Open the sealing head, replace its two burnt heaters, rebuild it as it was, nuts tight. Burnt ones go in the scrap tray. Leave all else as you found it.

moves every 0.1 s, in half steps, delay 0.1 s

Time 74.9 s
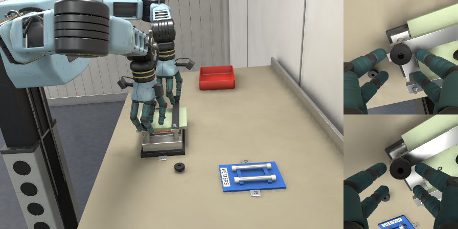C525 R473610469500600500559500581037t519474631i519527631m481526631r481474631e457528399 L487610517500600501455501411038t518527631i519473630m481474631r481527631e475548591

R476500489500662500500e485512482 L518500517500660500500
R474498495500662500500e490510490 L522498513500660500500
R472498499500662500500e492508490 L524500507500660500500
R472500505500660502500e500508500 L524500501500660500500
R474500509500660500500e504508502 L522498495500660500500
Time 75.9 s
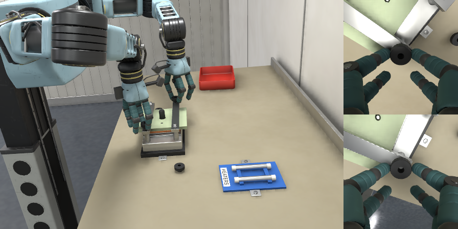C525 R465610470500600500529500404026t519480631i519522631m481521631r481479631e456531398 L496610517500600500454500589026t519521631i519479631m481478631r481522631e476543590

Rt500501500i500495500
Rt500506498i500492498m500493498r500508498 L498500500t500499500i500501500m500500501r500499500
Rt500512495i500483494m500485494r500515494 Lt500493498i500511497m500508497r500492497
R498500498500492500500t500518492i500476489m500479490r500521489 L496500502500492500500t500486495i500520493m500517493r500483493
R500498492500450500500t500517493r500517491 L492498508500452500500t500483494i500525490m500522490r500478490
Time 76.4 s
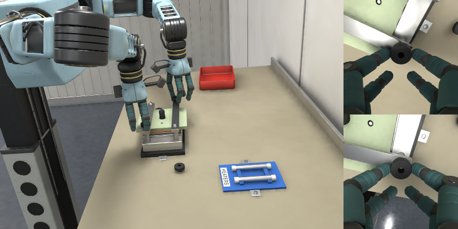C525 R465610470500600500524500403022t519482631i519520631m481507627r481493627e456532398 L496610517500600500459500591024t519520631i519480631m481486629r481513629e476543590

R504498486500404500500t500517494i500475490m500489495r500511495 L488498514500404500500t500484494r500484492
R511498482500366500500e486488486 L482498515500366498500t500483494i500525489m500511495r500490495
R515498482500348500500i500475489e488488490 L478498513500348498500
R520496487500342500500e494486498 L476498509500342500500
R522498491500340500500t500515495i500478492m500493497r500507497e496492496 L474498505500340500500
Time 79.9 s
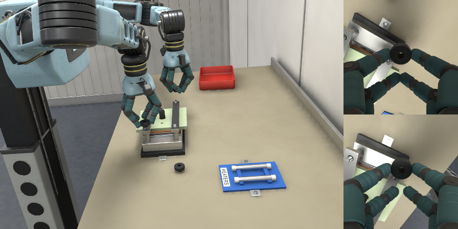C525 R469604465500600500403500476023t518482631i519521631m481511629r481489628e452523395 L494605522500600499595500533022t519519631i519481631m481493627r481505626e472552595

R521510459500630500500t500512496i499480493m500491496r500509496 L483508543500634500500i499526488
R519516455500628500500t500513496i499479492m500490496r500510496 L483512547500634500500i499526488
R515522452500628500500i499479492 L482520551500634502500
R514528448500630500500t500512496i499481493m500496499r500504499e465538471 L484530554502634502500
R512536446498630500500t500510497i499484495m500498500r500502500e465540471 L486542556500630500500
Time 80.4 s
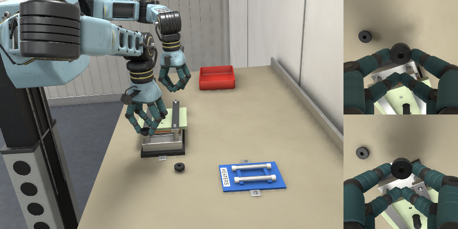C525 R474608456500600501421500561022t518482631i519520631m481507627r481494627e445527389 L491608531499600500583501444022t519519631i519481631m481493627r481505626e468551604

R510542442498630500500t500508498i498487496m500501501r500499501e465538475 L488554554500618500500
R508546442498630500500t500506498i498489496m500504501r500496501e463536475 L491564540500586500500
R508548442500628500500t500505499i498491498m500505502r500495502e459540475 L493568524500550500500
R508550440500628500500t500504499i498493498m500506502r500494502 L498570510
R508554438500628500500i498494498r500495502 L498572504
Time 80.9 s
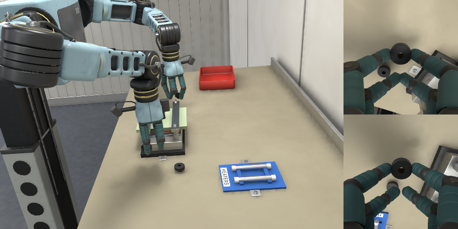C525 R476617445500600500498500600024t518481632i519521631m481511629r481490629e437535384 L490620538499600500541501409022t519519631i519481631m481493627r481505626e463554608

R506556442498622500500i498493498 L498566500
R504558450498610500500i498493498r500499500 L498558500500502498500t500488496i499520492m500508496r500493496
R501556464498578500500t500506498i498490497m500498499r500502499 L496540502t500496499i500507498m500503499r500498499
R501552480500546500500t500505499i499492498 Lt500501500i500499500m500499500r500501500
R498536492t500502500i500497500m500499500r500501500 Lt500503500i500497500m500497500r500503500
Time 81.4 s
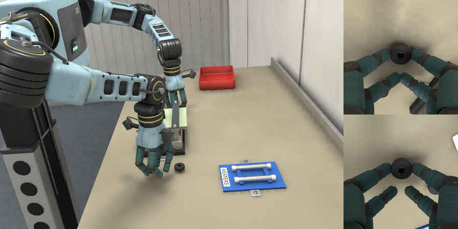C525 R477628435499600500561500579024t518481632i519521631m481513629r481488629e433540382 L490631538499600500539501408024t519520631i519479631m481493627r481506627e463558607

R498520498500506498500t500499500i500501500m500502501r500498501 Lt500505500i500495500m500495500r500505500
Rt500497500i500503500m500505501r500495501 Lt500508500i500493500m500487503r500514503
R498500502t500494500i500505500m500507501r500493501 Lt500506500i500495500m500486503r500516504
Rt500491499i500509499m500511501r500488501 Lt500502500i500498500m500487503r500514504
Rt500494500i500505500m500510501 Lm500491502r500509502
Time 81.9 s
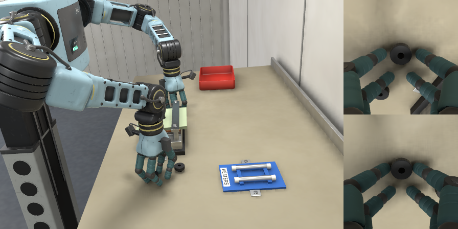C525 R477631435500600500563500577034t518476632i519526632m481518630r481482630e433541383 L490631538500600500539500408039t519528631i519473631m481479630r481521630e463558607

Rt500497499i500501499r500492500 Lr500505501
Ri500498500r500496500 Lr500503500
Rt500501500m500502500
Rr500499500 Lm500499500
Rm500501500 Lr500501500
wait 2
R498482500
R500462504500502500500
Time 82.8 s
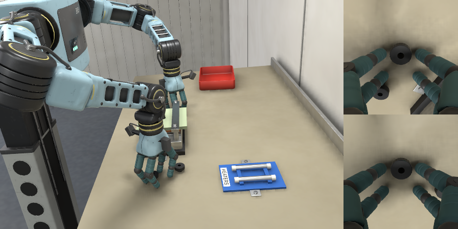C525 R477631435500600500563500578037t518473631i519527631m481526631r481474631e433541383 L490631538500600500539500408037t519527631i519473631m481474631r481526631e463558607

R503436522500510500500
R509418546500522500500e526474511 Le502500498
R516410573500532500500
R521408591500542500500
R523414605500546502500
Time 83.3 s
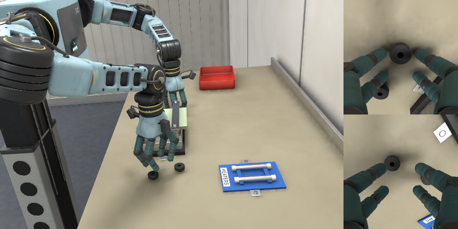C525 R479617442500600500572500569037t518473631i519527631m481526631r481474631e438536385 L490631538500600500539501408037t519527631i519473631m481474631r481526631e463558607

R525422613500550502500
R524442621500554500500
R526462629500558500500e603474589
R526478635502560500500e601480603
R528488637502562500500
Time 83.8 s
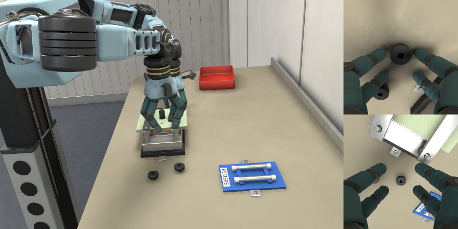C525 R485605465499600499592501539037t518473631i519527631m481526631r481474631e458530400 L490631538500600500539501408037t519527631i519473631m481474631r481526631e463558607

R526494635502560498500
R524500627502556498500
R517512599502544498500
R512522566502530498500
R505522534
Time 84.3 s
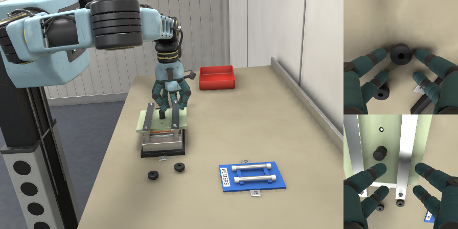C525 R490604490499600499600501502037t518474631i519527631m481526631r481474631e471531420 L490631538500600500539500408037t519527631i519473631m481474631r481526631e463558607

hold
hold
hold
hold
R498514498
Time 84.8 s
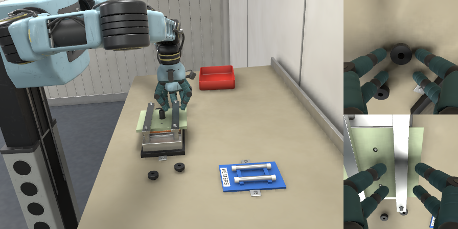C525 R491607493500600500600500498037t518474631i519527631m481526631r481474631e472532421 L490631538500600500539500408037t519527631i519473631m481474631r481526631e463558607

R500530498e502508502
R500542496
R500542498
R498530498
hold
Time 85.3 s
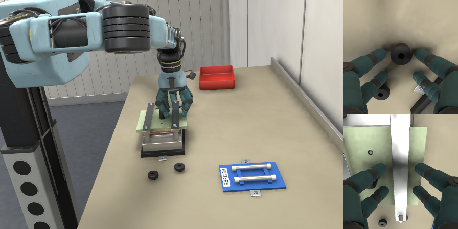C525 R491613493500600500600500498037t518474631i519527631m481526631r481474631e473535422 L490631538500600500539500408037t519527631i519473631m481474631r481526631e463558607

hold
R498502498t500507500i500494500m500494500r500505501
Rt500512500i500488500m500488500r500511500
Ri500488500r500511500
Rt500507498i500489497m500490497r500510497
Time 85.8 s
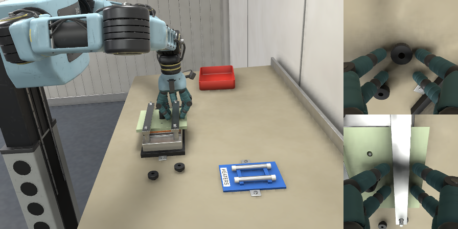C525 R491614493500600500600500498024t518481631i519521631m481520631r481480631e472535422 L489631538500600500539500408037t519527631i519473631m481474631r481526631e463558607

Rt500512495i500481492m500481492r500518493
Rt500518491i500474486m500473486r500526487
Rt500517492i500476488m500475488r500525488
Rt500516493
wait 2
R498496498
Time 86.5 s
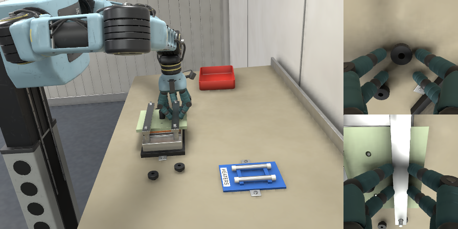C525 R491614493500600500600500498016t518484630i519516630m481516630r481484630e473535422 L490631538500600500539500408037t519527631i519473631m481474631r481526631e463558607

R498490498
R498478498
R498462500 L498496498
R498446500 L498478498
R504440496 L498456498500498500500
R532452487 L494424490500494500500
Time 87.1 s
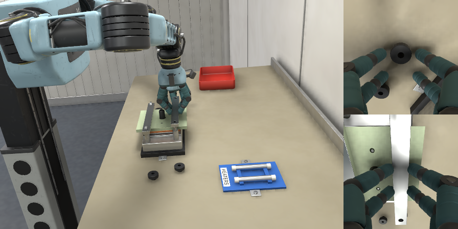C525 R491607492500600500600500498016t518484630i519516630m481516630r481484630e472532421 L490629538500600500539500408037t519527631i519473631m481474631r481526631e463557608

R563476478 L489400478500484500500
R593508467e504512506 L475388451500468500500
R605536461e508522514 L466392427500450502500
R605562459e511536520 L455412401500432502500e554482428
R599582463e513546528 L446438382500418502500
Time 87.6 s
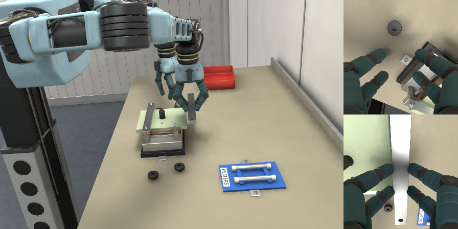C525 R508609487499600500600501498016t518484630i519516630m481516630r481484630e472534422 L486609528500600500560500420037t519527631i519473631m481474631r481526631e468552603

R585592469 L440462370500408500500
R569596474 L438478366500402500500
R547584481 L438490366500400500500
R524570489 L440498374500404500500
R510548494 L451510398498424500500
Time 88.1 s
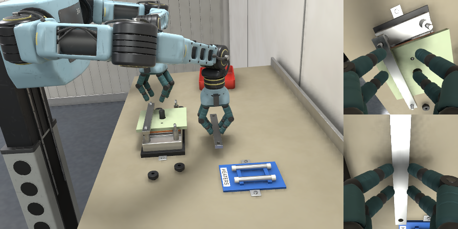C525 R522627482499600500600501498016t518484630i519516630m481516630r481484630e474545428 L474604502500600501596500473037t519527631i519473631m481474631r481526631e478554578

R502530498 L464520431498446500500
R500516500 L477520463498470500500
R498510502t500512496i500482493m500481492r500519492
Rt500504499i500494498m500493498r500507498
Rt500499500i500501500m500501500r500499500 L498500500
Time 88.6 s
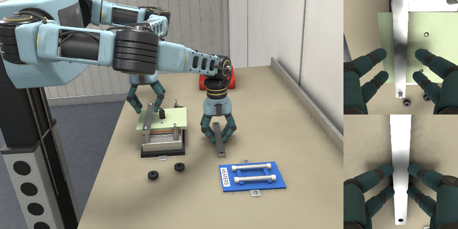C525 R522631482500600500600500498017t518484630i519516630m481516630r481483630e474547429 L470607493500600500600500497037t519527631i519473631m481474631r481526631e479557569

Rt500497500i500503500m500503500r500497500
Rt500495500i500505500m500505500r500495500
Rt500491500i500509500m500509500r500491500
Ri500510500m500510500r500490500
Rt500493500i500509500m500510500r500491500
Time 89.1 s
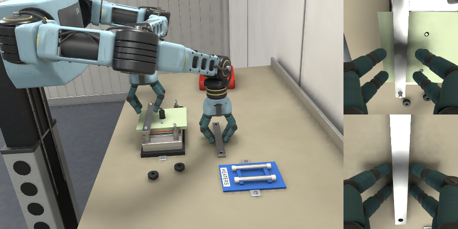C525 R522631482500600500600500498030t518477631i519523631m481522631r481477631e474547429 L470607493500600500600500497037t519527631i519473631m481474631r481526631e479557569

Rt500498500i500507500m500507500r500493500
Rr500499501
Rt500505499i500492499m500492499r500509499
Rt500512497i500479495m500479495r500521495
Rt500518494i500470490m500470490r500529489
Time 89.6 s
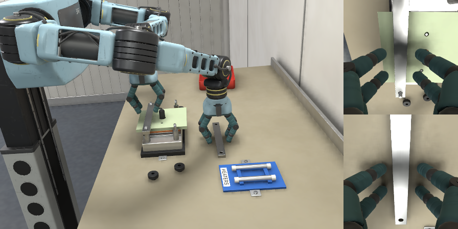C525 R522632482500600500600500498030t518477630i519523630m481523630r481478630e474547429 L470607493500600500600500497037t519527631i519473631m481474631r481526631e479557569

Rt500496501i500503501m500503501r500496501
Rt500490503i500511503m500511503r500489503
Rt500489503i500514503m500513503r500487503
Rt500495502i500508502m500508502r500493502
Ri500502501m500502501r500496501
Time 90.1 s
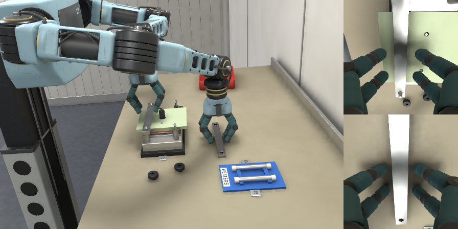C525 R522631482500600500600500498039t518473631i519528631m481527631r481473631e474547429 L470607493500600500600500497037t519527631i519473631m481474631r481526631e479557569

Ri500499500
Rm500499500r500498500
hold
Rr500499500
Rm500499500r500502500
hold
Rt500500499
L498508500
Rt500501499 L498522502
Rt500501500 L496536502
L498542502
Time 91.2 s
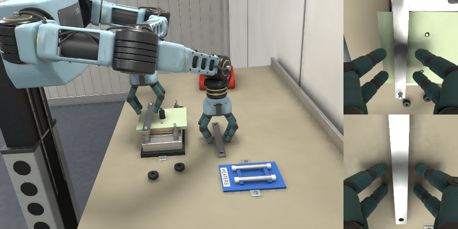C525 R522631482500600500600500498038t518473631i519527631m481527631r481473631e474547429 L470609493500600500600500497037t519527631i519473631m481474631r481526631e478558569

Rr500501499 L498536502
Rr500502499 L498522500
Rm500499499
Rr500501500
Rr500499500 Lt500488500i500512500m500511500r500489500
